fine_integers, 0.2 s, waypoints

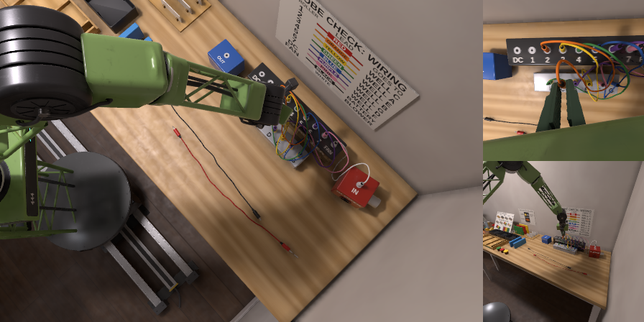R 938 91 165, 21 23 -95, 76 -65 1, 11. Camera 826 -223 1188, -1 17 -99, 99 -14 -3
93838,9129,16514,-27136,-12500,-4331,1080

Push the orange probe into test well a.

92176,10793,16376,-27024,-11433,-5506,0
